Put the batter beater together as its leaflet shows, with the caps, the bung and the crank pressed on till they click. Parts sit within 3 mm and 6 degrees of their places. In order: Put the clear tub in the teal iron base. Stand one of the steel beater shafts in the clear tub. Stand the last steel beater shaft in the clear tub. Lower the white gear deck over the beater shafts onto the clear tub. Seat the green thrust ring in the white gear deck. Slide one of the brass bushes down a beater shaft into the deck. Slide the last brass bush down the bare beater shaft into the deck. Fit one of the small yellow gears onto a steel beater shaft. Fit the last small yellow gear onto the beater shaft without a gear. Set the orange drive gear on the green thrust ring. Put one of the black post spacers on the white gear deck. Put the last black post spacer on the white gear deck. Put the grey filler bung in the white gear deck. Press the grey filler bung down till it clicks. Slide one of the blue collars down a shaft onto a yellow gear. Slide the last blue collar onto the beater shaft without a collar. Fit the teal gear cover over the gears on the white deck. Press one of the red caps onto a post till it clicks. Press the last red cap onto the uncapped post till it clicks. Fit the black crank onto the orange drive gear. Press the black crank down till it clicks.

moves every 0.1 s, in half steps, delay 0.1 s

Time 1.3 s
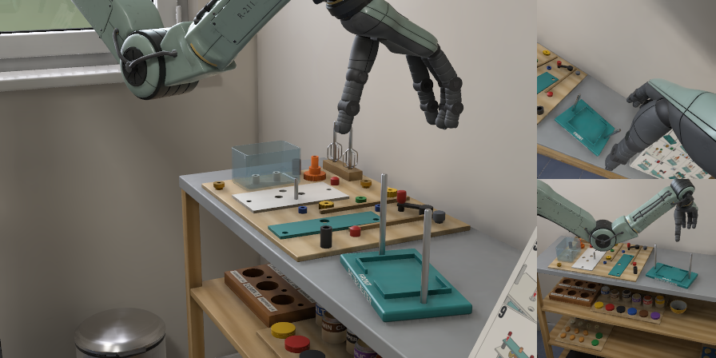C516 R539551497500600500594500533115t519487648i527625649m505626650r484626645e458537534

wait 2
Re498496502
R500502500e497492504
Re495488507
Re493484507
Re491480509
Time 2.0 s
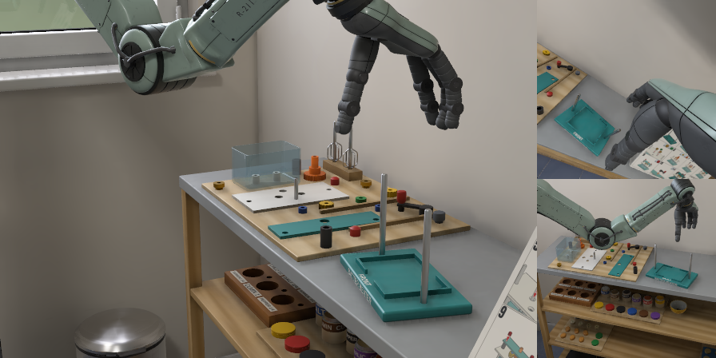C516 R539551497500600500594500533115t519487648i527625649m505626650r484626645e457534535

Re491478509
Re491476509
Re491476509
Re491476509
Re491474509
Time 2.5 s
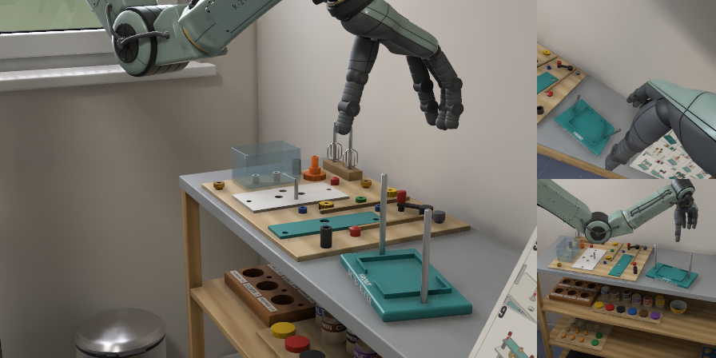C516 R539551497500600500594500533115t519487648i527625649m505626650r484626645e455528537

Re491474509
Re493476507
R500498502e495480507
Re497484504
R500498500
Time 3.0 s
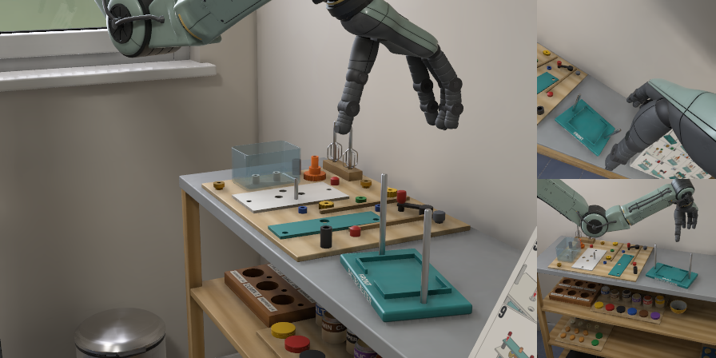C516 R539551498500600500594500533115t519487648i527625649m505626650r484626645e453521539

Re498494502
hold
hold
hold
hold
hold
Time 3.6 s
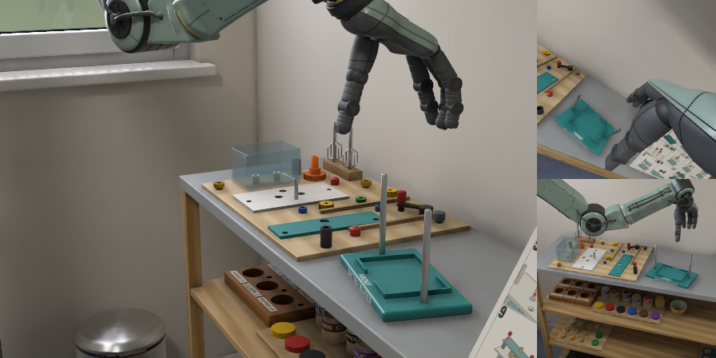C516 R539551497500600500594500533115t519487648i527625649m505626650r484626645e453521539

Rr500498500
Ri502500500m501500500r500477500
Ri503500500m502500500r501439484
Rm503500500r502428449
Rr502453438
Rr502485454
Rr501498486
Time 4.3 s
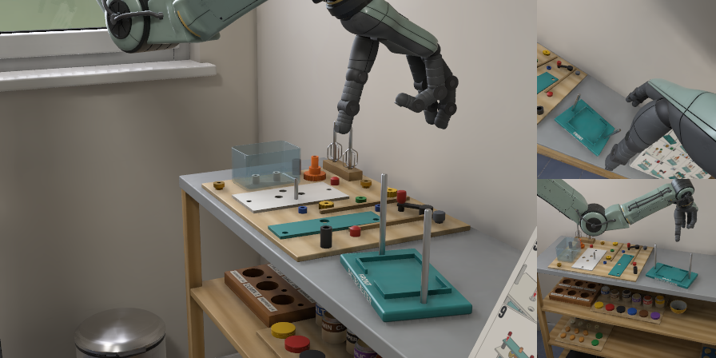C516 R539551497500600500594500533115t519487647i530625649m508626650r486548590e453520539

Rr501500495
R498500502t500502501i500496501m500498500
R497502508500498500500t500505501i500493501m500495500
R494504519500494500500t500506501
R489506538500488500500t500505501m500495500
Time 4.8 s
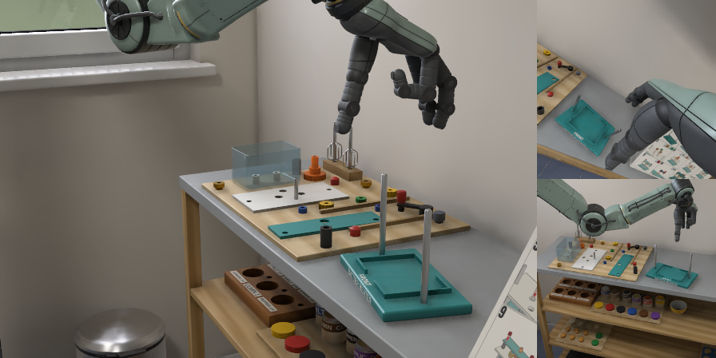C516 R538552499500600500594500534112t520490648i530619650m508622650r487549580e452522540

R484510554500482498500m500496500
R479516573502476498500
R474518588502472500500
R471520594502468500500
R471520596502468500500t500496499
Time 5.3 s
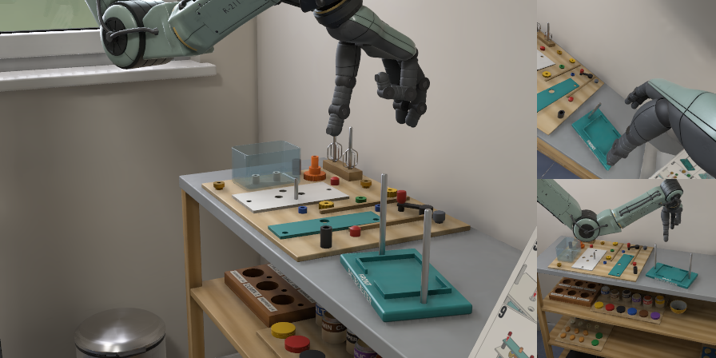C516 R534555515501600500586499550105t520494649i530618650m508618650r487549580e448528548

R472522598502468500500t500504501i500496500m500496500r500500499
R472522598504466500500t500500499i501500500m500500499r499500500
R470522598504466500500t500504501i500499500m500499500
R470522598502468500500t500499499i500502500m500502500
R472522598502468500500
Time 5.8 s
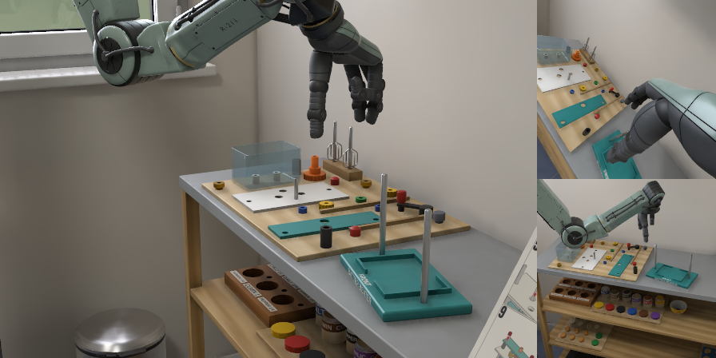C516 R526561542503600502566497575103t520495649i531617650m508617649r486549580e442537560

R472522598504468500500r501500500
R472522598504468501500
R472522598504468501500
R472522598504468500500
R472524598504468500500
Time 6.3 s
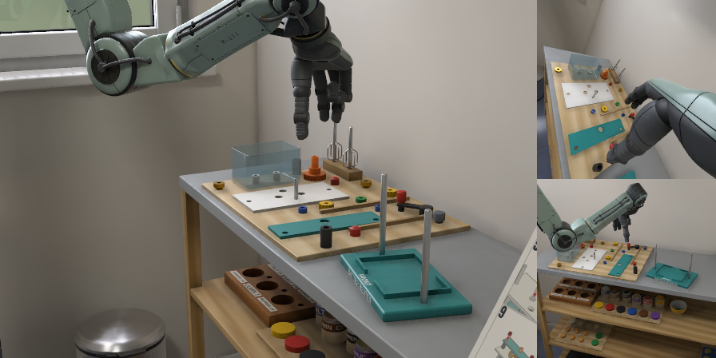C516 R517567572502600504538495592104t520495649i530618650m508617650r487549580e435543574

R472522598504466500500
R472522598504468501500
R471524596502468502500
R471524596502468500500
R472524598504468500500
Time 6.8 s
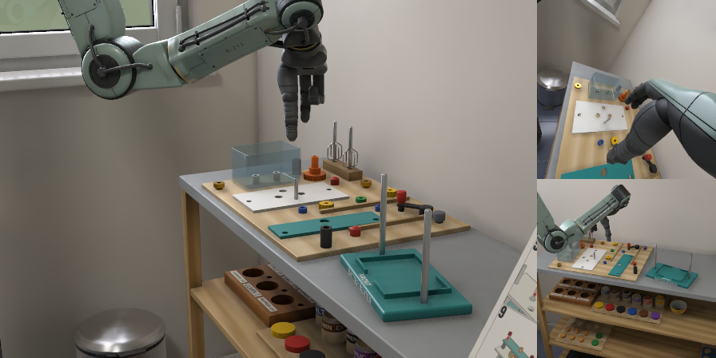C516 R509574599501600506508494600104t520495649i530618650m508617650r487549580e431545583

R472524598504468501500
R473524596504468501500
R473524596504468500500
R473526594504470500500
R475526590504472501500
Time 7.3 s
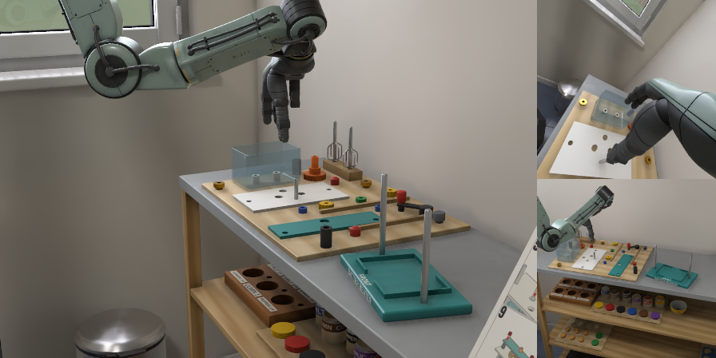C516 R501581626498600508477492597104t520495649i530618650m508617650r487549580e431546591

R479524577504476501500
R485520560504480500500
R491516539502488500500
R494512521502494500500
R497506508
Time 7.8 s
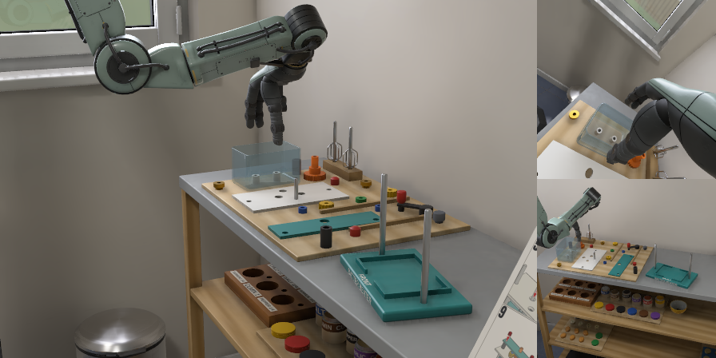C516 R496586642496600508460491591104t520495649i530618650m508617650r487549580e432545595

hold
hold
hold
hold
R502506500500498500500
R502514500
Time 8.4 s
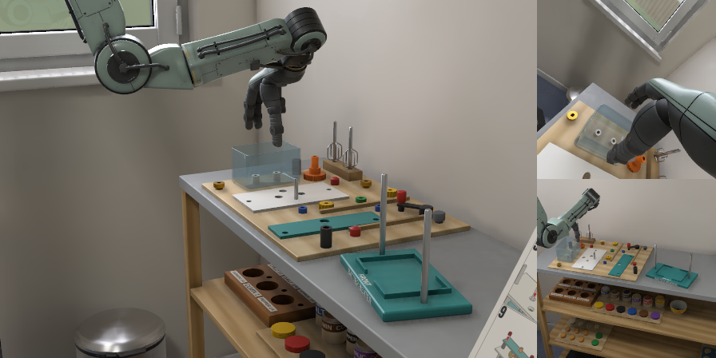C516 R496587643496599509459490591104t520495649i530618650m508617650r487549580e432545595

R502526500500496500500
R502538500500496500500
R502540500500496500500
R502536500
R500526500
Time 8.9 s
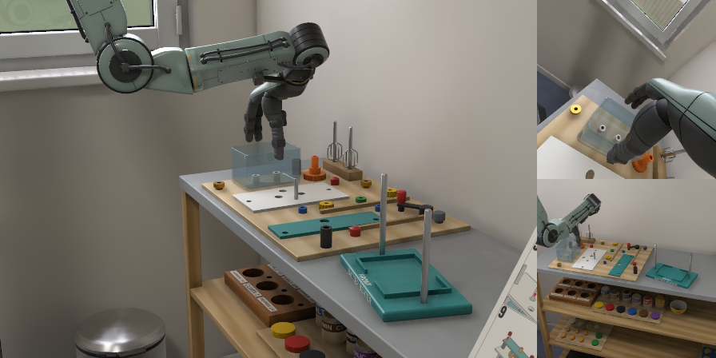C516 R497596643495599509456490589104t520495649i530618650m508617650r487549580e433545596

R500518500
hold
hold
R500500500t500502500i500499500m500498500
Rt500505500i500496500m500495500
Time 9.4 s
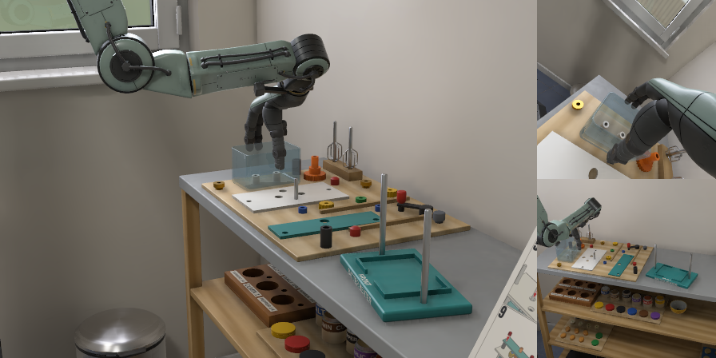C516 R497599643496599509456490589103t520495649i530617650m508617650r487549580e433545596

Rt500505500m500495500
Rt500505500i500496500m500495500
Rt500505500i500497500m500495500
Rt500505500i500496500m500495500
Rt499500500m500495500
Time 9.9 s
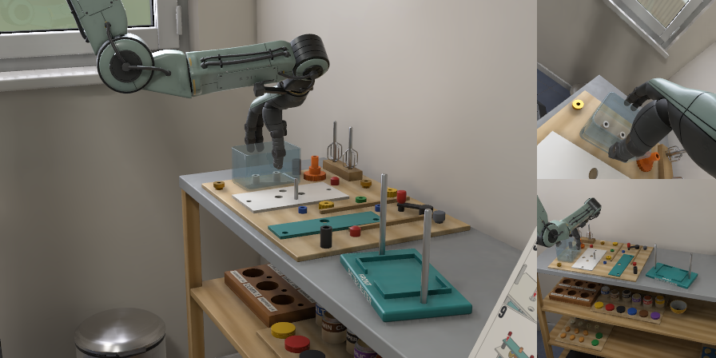C516 R497599643496599509456490589089t520502649i530610650m508609650r487549580e433545596

Ri500496500m500500501
Ri500496500
Ri500501500
Rt501518501i500494501m500491499r500500498
Rt502537498i499485500m500482497r500500496
Rt503550493i499476499m499476496
Rm499476496r500500496
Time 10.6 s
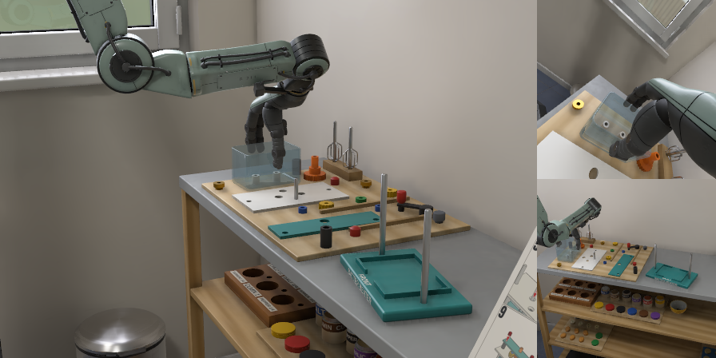C516 R497599643496600509456490589085t520504649i530608650m508608650r487549577e433545596

Rt503549492i499476499m499475496r500500497
Rr500500497
Rr500500497
R500498500
R500490500r500501497
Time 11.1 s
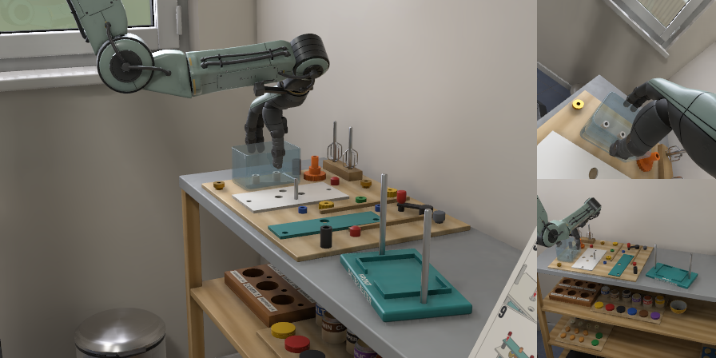C516 R497599643496600509456490589084t520505649i531607650m508607650r487549571e433545596

R501482496500502500500
R507470479500510500500
R513460460500516500500r499501498
R521454441500524500500
R527454426500530502500
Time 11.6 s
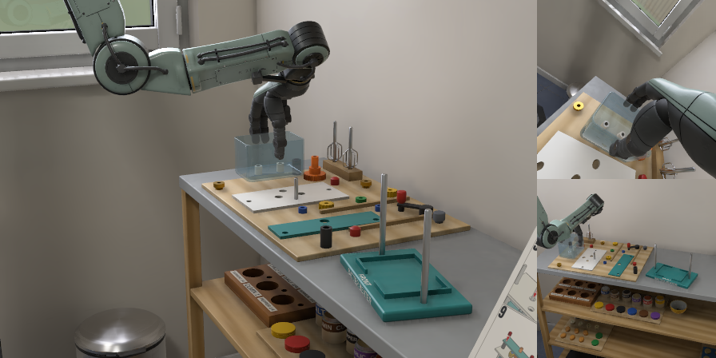C516 R500590635497600509467490594084t520505649i531607650m508607650r486550568e432545593

R532456415500534502500r500501499
R534458413500534500500
R534460413500534500500
R533462411498536500500
R533464411498536500500
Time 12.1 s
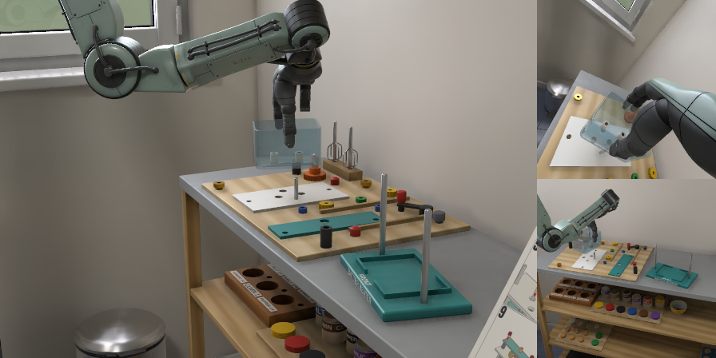C516 R509579611500599511500489599084t520505649i530607650m508607650r486551567e431545585

R535464411498536500500
R535466411498536500500
R535468411498536500500
R533470411498536500500
R533472411498536500500
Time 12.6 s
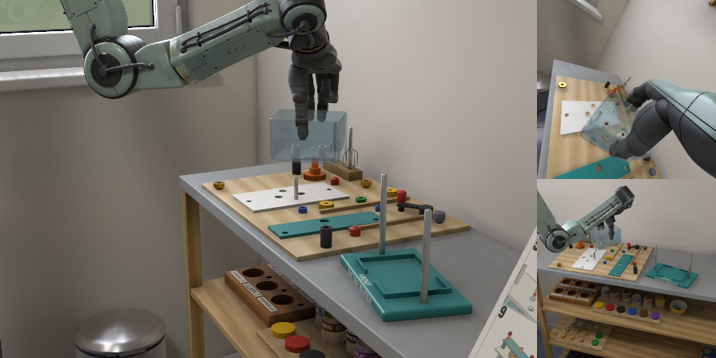C516 R518570586503599510534489594084t520505649i530607650m508607650r486551567e434544577

R535472411498536500500
R533472411498536500500
R533474411498536498500
R536478413498536498500
R536480413498536500500
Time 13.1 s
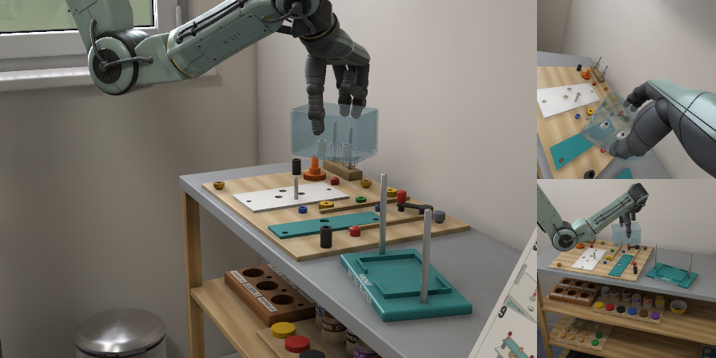C516 R528563561506599508564490576084t520505649i530607650m508607650r486551567e439541568

R534480413498536500500
R533482411498536498500
R533486411498536498500
R536490413498536498500
R536496413498536498500
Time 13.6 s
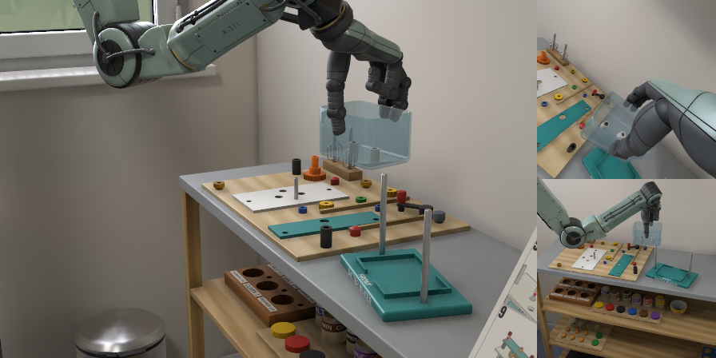C516 R538559537508599506586490550084t520505649i531607650m508607650r486551567e443536559

R534502413498536500500
R534510415498534500500
R529524426498530498500
R525536439498526498500
R515552462498518498500
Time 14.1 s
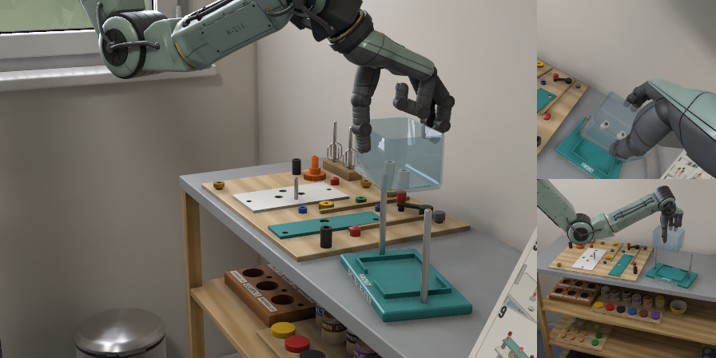C516 R546564515509600503597491522084t520505649i531607650m508607650r486551567e447532553

R508564483498510498500
R503582496
R500590502
R499582504
R500568504
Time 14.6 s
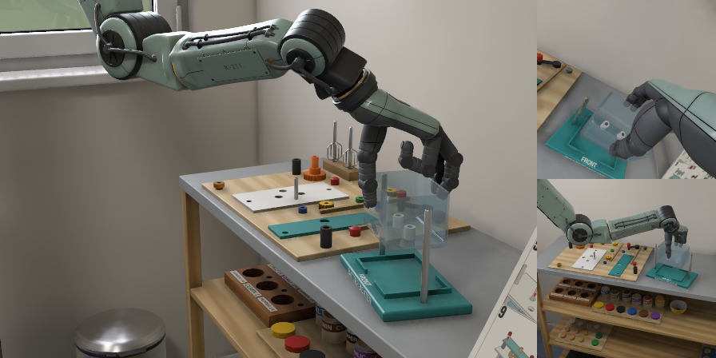C516 R547585512509600503598490518084t520505649i531607650m508607650r486551567e445533553

R500546504
R498526502
R498510502
hold
R500500502
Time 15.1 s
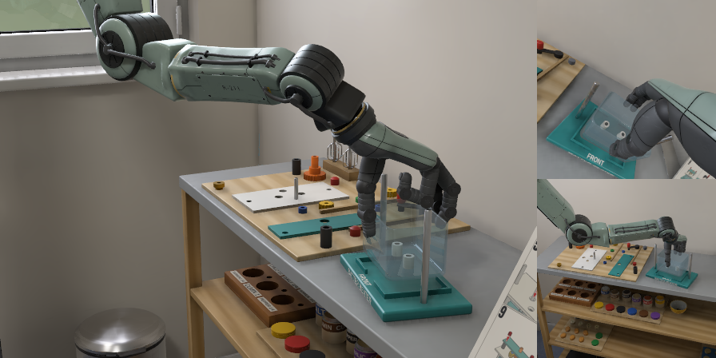C516 R547592512510600502598490518084t520505649i531607650m508607650r486551567e445533554

hold
hold
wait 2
R498500500498500498500
R496502500497498494500
R496504502497498492500
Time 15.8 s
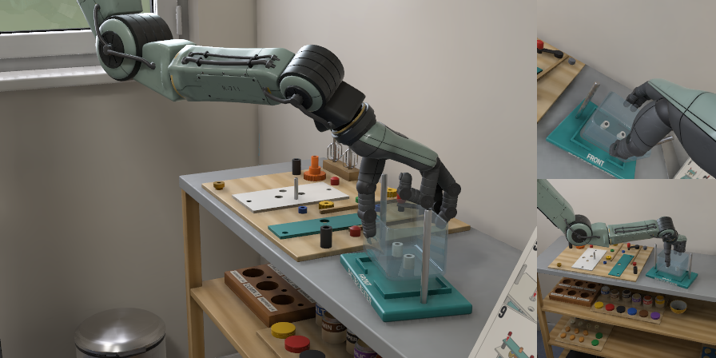C516 R547593512511599501598489518084t520505649i531607650m508607650r486551567e444534554

R496502500495500493500
R496504500497500494500t502548492m500476496
R498506502
R500506500
R500508500
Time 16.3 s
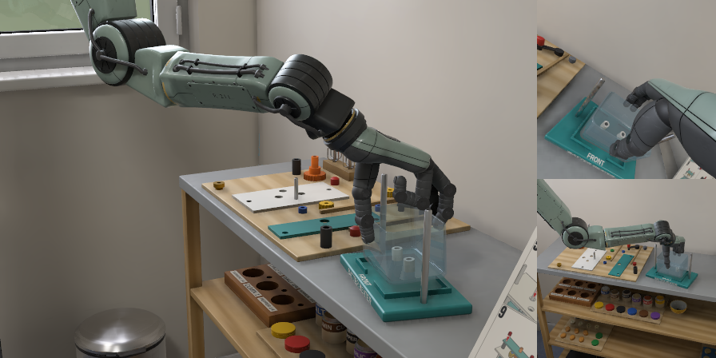C516 R547594512516599499597485519084t519505649i531607650m509608650r486551567e442535556

hold
R496500502
R495500505
R493500505
R496502502500498502500
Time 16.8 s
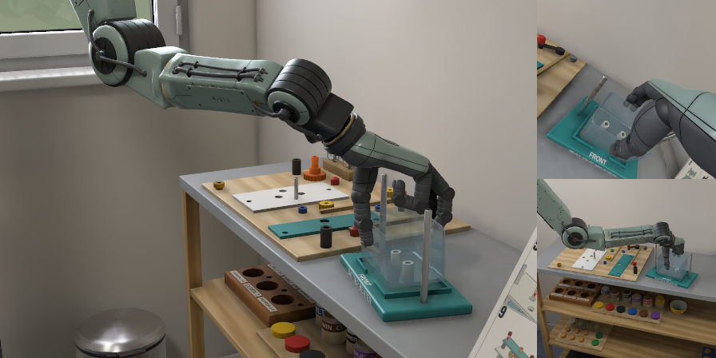C516 R546595513516599499597485519084t519505649i531607650m509608650r486551567e441536556

R502506500501498506500
R504508500503500508500
R504508500505500509500
R504506498503500508500
R504506498503500506500
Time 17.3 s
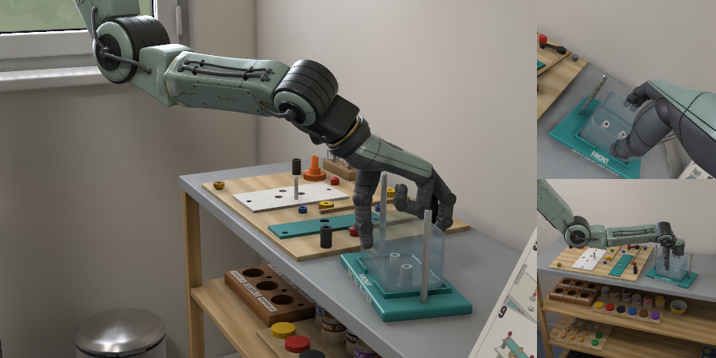C516 R547597513510599502598490519084t519505649i531607650m508608650r486551567e445533554

R504504498
R502500500500498502500
hold
hold
hold
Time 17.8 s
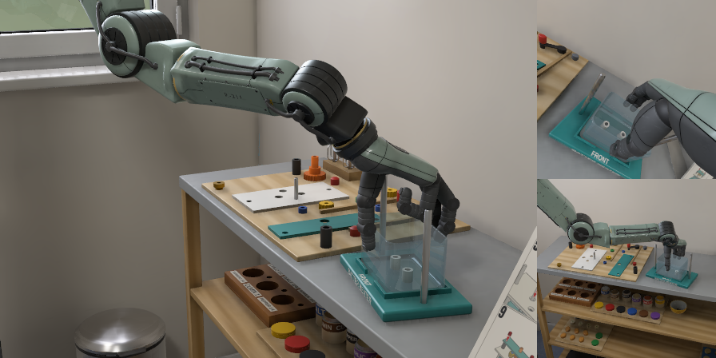C516 R547598512508600503598492519084t519505649i531607650m509607650r486551567e447532553

R500502500t501525499i499488500m500487499
Rt500499500i500499500m500499500
Ri500501500m500501500
hold
Rt500501500i500501500m500501500
Rt500501500i500501500m500501500
Rt500496500i500505500m500505500r500500501
Rt500492500i500509500m500509500r500498506
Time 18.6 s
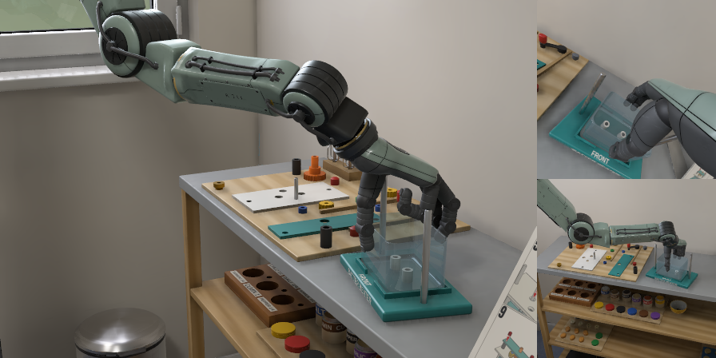C516 R547598512508600503598492519091t519501649i531611650m509611650r486551567e447532553

Ri500507500m500507500r500497508
Rt500497500i500502500m500503500r500497508
R500494500t500501500r500499506
R498486500r500500504
R498474500m499499500
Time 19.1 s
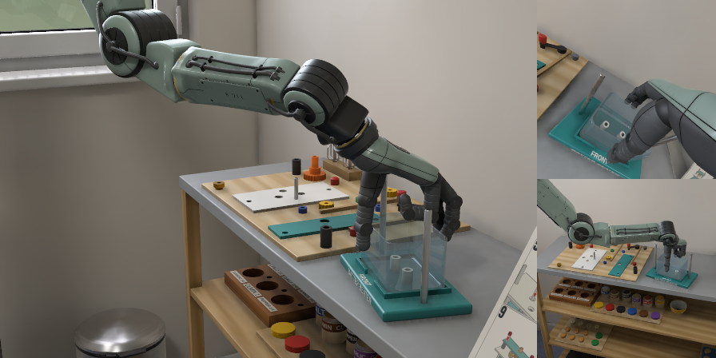C516 R547597512508600503598492519103t519496649i531617650m509618650r486548578e447532553

R500460500
R500460500r500500501
R500470500
R500482500
hold
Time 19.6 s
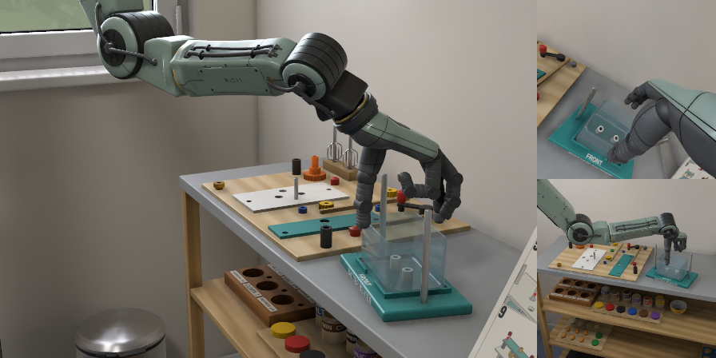C516 R547588512508600503598492519102t519496649i531617650m508617650r486548580e446532553

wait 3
Ri499500500m500499500
Rt500498500i497503500m499483498
Rt500495499i493506499m498452480
Rt500493499i492507498m499445457
Rt500493499i492505498m501459445
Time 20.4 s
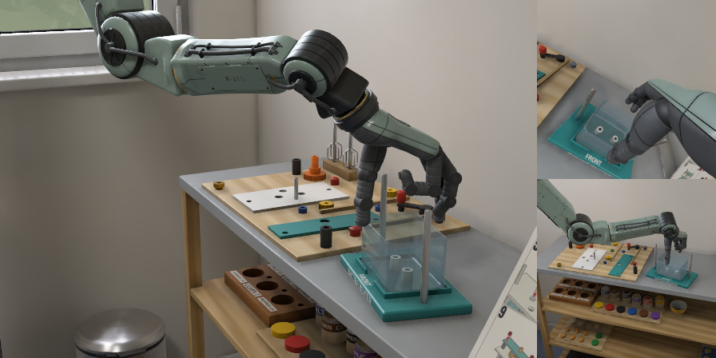C516 R547588512508600503598492519090t519493648i526622650m506580638r486548580e446532553

Rm502483462
hold
Rm501499496
hold
Rm500500499
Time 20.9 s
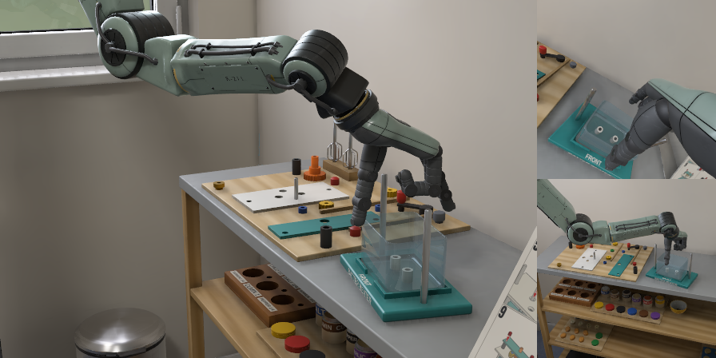C516 R547588512508600503598492519083t519487647i520626648m508553590r486548580e446532553

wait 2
R499496508500502500500t500506501i500493502
R500494516t500510501i500489502
R500494532500502500500t500512501i500487501
R498492549500504500500t500511500i500489500
R498492567500506500500t500510500i500490500
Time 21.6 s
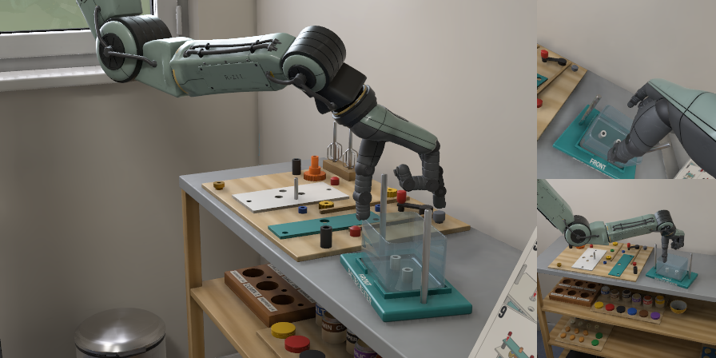C516 R547586519508600502598492517062t520500649i520611650m508553590r486548580e444535558

R498492579500508500500t500510500i500490499
R497494589500510500500t500509497i500490493
R498494595500510500500t500510490i501490487
R498494595500508500500t501511484i502491483
R497494593500508500500i502491488
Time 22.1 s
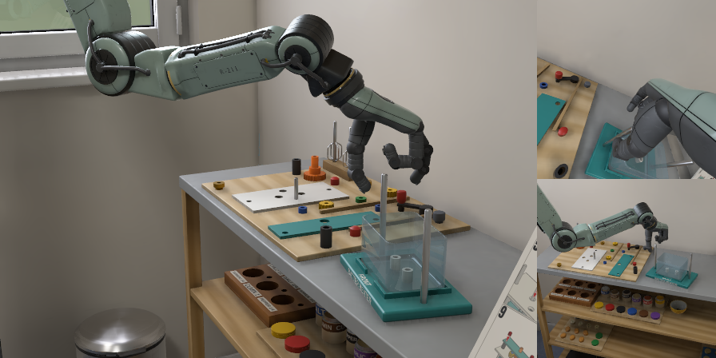C516 R546584543508600501599492509036t520518639i521593637m508552590r486548580e435543572

R496496595500508502500t502506490i502491494
R498496595500508502500t501507495i501490499
R498496595500508500500t501509497i501490500
R498496595500508500500t500509499i500495500
R496496595500510500500t501507499i501494499
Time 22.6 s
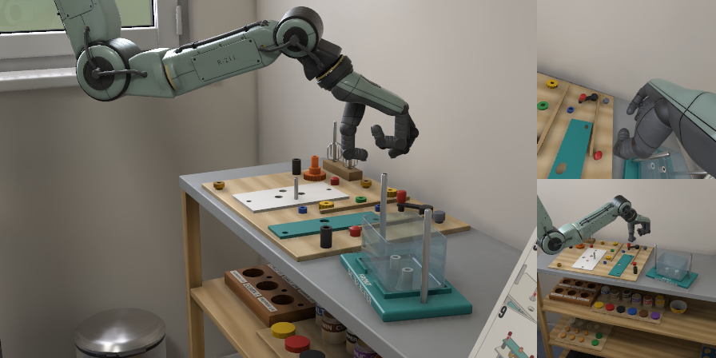C516 R545583569508600500600492500017t522529629i523578631m508552590r486548580e429546583

R498496595502510500500t500506500
R498498595502508500500t500505500i500499500
R498496595500508500500t500502498i501494498m500500499r500500499
R498498595500508500500t500497499i500499500m499500500r501500500
R498498595500508500500t500500501
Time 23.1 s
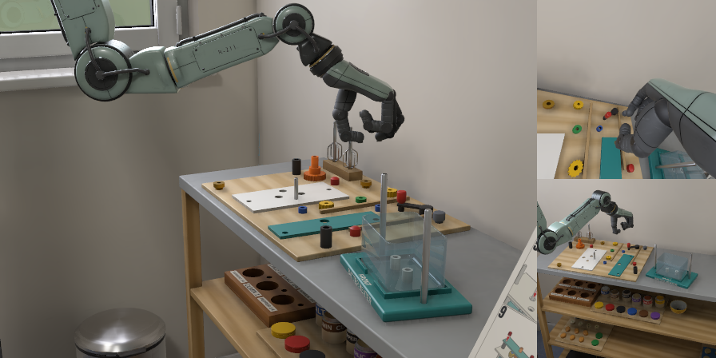C516 R545582596508600499599492491008t522535628i524572629m508552589r486548579e426547590

R498498595500508502500t500502500i500499500m500500501
R498498595500508502500t501511496i502490495m501500497r500501497
R498500595502510500500t500501500i500501501m501500500r499500500
R498500595502510500500t500499501i499504502m500500501
R496500595500508500500
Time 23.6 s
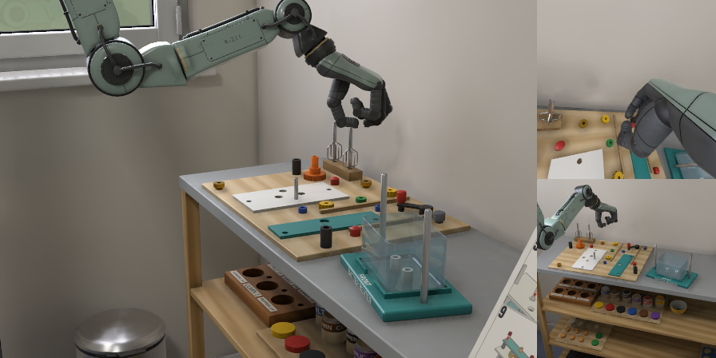C516 R544582622507600499598493482005t522539628i524572630m508552589r486548579e429546598

R498500595500508500500t500499501r500500501
R497502589500508502500i500501500
R498502583500508500500
R497504571500506500500
R499506555502504500500
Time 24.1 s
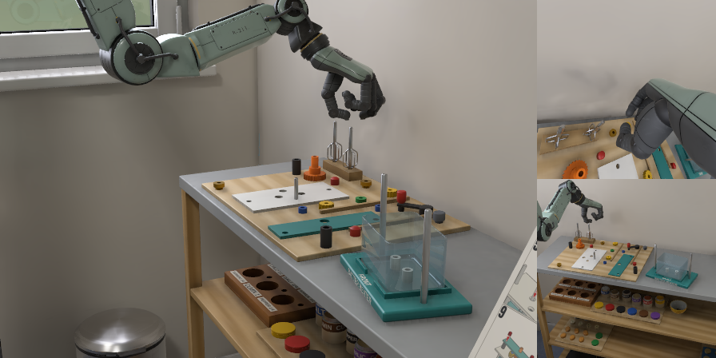C516 R543583646507600498596493474007t522538629i524575631m508552590r486548580e435542609

R500506534
R498506518500502502500
R499502508
R500500504
hold
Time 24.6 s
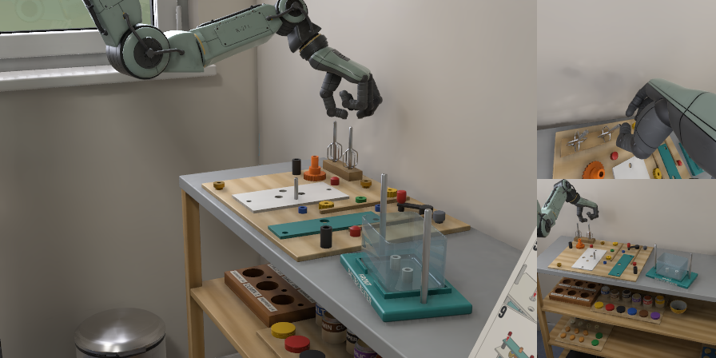C516 R543584651506600498596493472007t522538629i524575631m508552590r486548580e437541611

hold
hold
R500510498
R500522498
R500536498
R500544500
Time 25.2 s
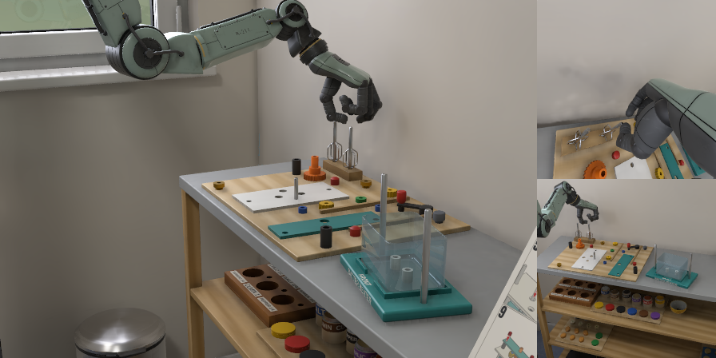C516 R543588651506600498596493473007t522538629i524575631m508552590r486548580e436541611

R498540500
R498526500
R500512500
hold
hold
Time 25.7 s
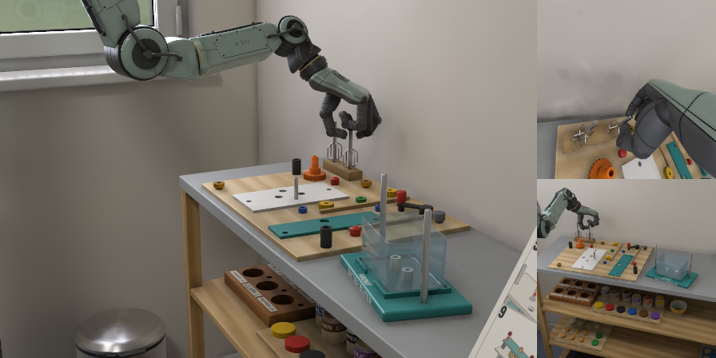C516 R543595651506600498596493473006t522538629i524574631m508552590r486548580e436542611

Rt500502500i500498500
Rt500505500i501495500
hold
Rt500504500i501495500
Rt500503500i500495500
Rt500503500i500495500
Rt500499499i500499499
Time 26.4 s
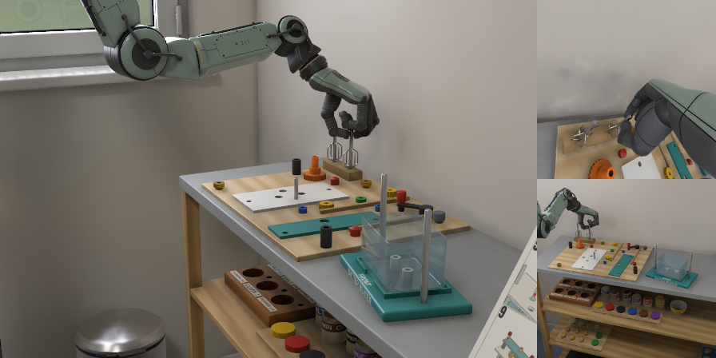C516 R543595651506600498596493473000t522543629i525567631m508552590r486548580e436542611

Rt501508495i502492495m500500498r500500498
Rt503518489i504483489m500499496r500500496
Rt504524485i505478485
Rm500500496r500500496
Rt504525485i505478485m500500496r500500497
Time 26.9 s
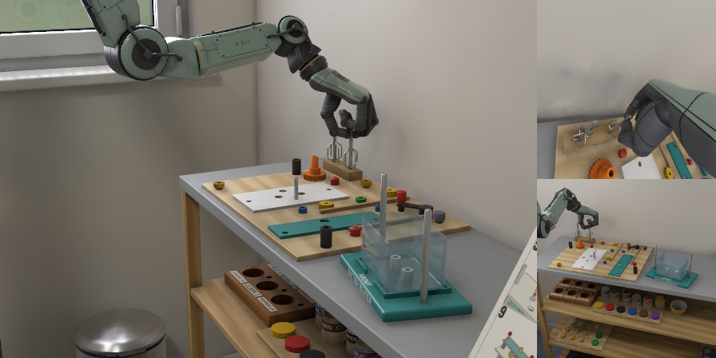C516 R543595651506600498596493473000t522544628i525565630m508552586r486548576e436542611

Rm500500496r500500497
Rm500500496r500501497
hold
R500498500i505477484m500500496r500501497
R500490500
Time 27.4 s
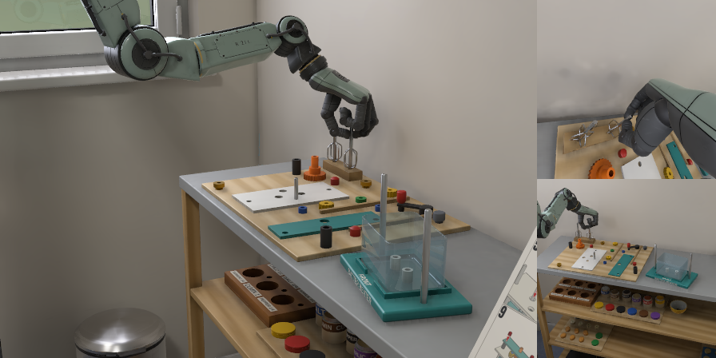C516 R543595651506600498596493473000t522545628i525566630m508552580r486549571e436542611

R500480500m500501497r500501497
R498468500
R500460498
R500460484m500501499r500502499
R502466466500498500500
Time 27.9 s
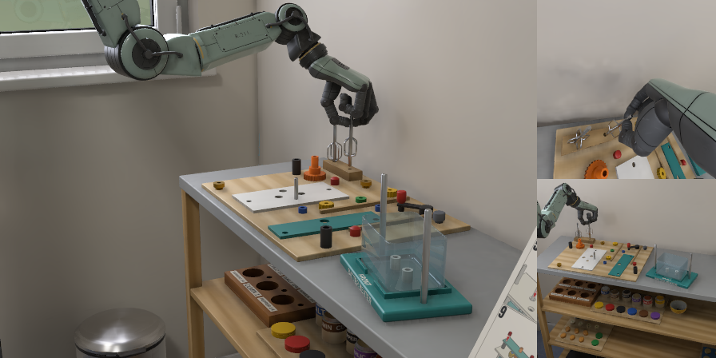C516 R543586650507600498596493473000t522545628i525565630m508553576r486551568e436542610

R503466443
R505462423500498500500
R503460411500496500500
R502460405500496500500
R504460401500496500500
